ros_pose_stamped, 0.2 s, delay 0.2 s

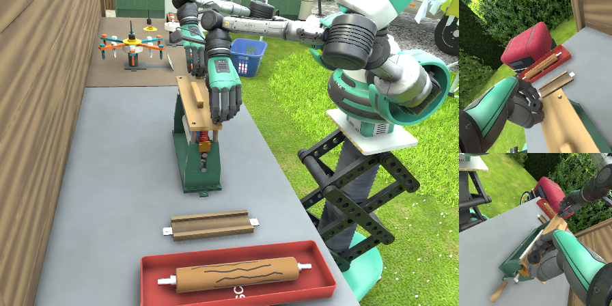R 558 -149 240, 1 0 -100, -24 97 0, 31, tips 15 25 124, 21 71 126, 3 70 125, -13 70 122, -27 72 109. L 562 153 240, 0 0 -100, 5 -100 0, 30, tips 15 -25 124, 21 -69 125, 4 -70 125, -13 -69 122, -27 -71 109. Base. Camera 741 958 664, -23 -80 -55, -97 22 8
right_pose: {position: {x: 0.5577, y: -0.1492, z: 0.2398}, orientation: {x: -0.122, y: 0.993, z: 0.001, w: 0.005}}
right_gripper: {position: 0.0308}
right_thumb: {thumb_x: 0.0147, thumb_y: 0.0246, thumb_z: 0.1244}
right_index: {index_x: 0.0210, index_y: 0.0707, index_z: 0.1256}
right_middle: {middle_x: 0.0035, middle_y: 0.0701, middle_z: 0.1254}
right_ring: {ring_x: -0.0128, ring_y: 0.0699, ring_z: 0.1217}
right_little: {little_x: -0.0273, little_y: 0.0721, little_z: 0.1095}
left_pose: {position: {x: 0.5618, y: 0.1532, z: 0.2396}, orientation: {x: -1.000, y: -0.024, z: -0.002, w: 0.001}}
left_gripper: {position: 0.0297}
left_thumb: {thumb_x: 0.0152, thumb_y: -0.0247, thumb_z: 0.1244}
left_index: {index_x: 0.0212, index_y: -0.0692, index_z: 0.1249}
left_middle: {middle_x: 0.0041, middle_y: -0.0696, middle_z: 0.1253}
left_ring: {ring_x: -0.0127, ring_y: -0.0690, ring_z: 0.1217}
left_little: {little_x: -0.0275, little_y: -0.0707, little_z: 0.1088}
base: {forward: 0.0000, left: 0.0000, turn_left: 0.000}

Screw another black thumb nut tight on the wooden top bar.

right_pose: {position: {x: 0.5564, y: -0.1485, z: 0.2400}, orientation: {x: -0.048, y: 0.999, z: -0.004, w: 0.003}}
right_gripper: {position: 0.0107}
right_thumb: {thumb_x: 0.0158, thumb_y: 0.0336, thumb_z: 0.1224}
right_index: {index_x: 0.0210, index_y: 0.0646, index_z: 0.1246}
right_middle: {middle_x: 0.0042, middle_y: 0.0668, middle_z: 0.1247}
right_ring: {ring_x: -0.0127, ring_y: 0.0640, ring_z: 0.1217}
right_little: {little_x: -0.0273, little_y: 0.0661, little_z: 0.1095}
left_pose: {position: {x: 0.5606, y: 0.1528, z: 0.2398}, orientation: {x: -0.999, y: 0.052, z: 0.001, w: 0.000}}
left_gripper: {position: 0.0234}
left_thumb: {thumb_x: 0.0152, thumb_y: -0.0291, thumb_z: 0.1244}
left_index: {index_x: 0.0212, index_y: -0.0657, index_z: 0.1254}
left_middle: {middle_x: 0.0041, middle_y: -0.0668, middle_z: 0.1252}
left_ring: {ring_x: -0.0127, ring_y: -0.0632, ring_z: 0.1215}
left_little: {little_x: -0.0275, little_y: -0.0662, little_z: 0.1088}
base: {forward: 0.0000, left: 0.0001, turn_left: 0.000}
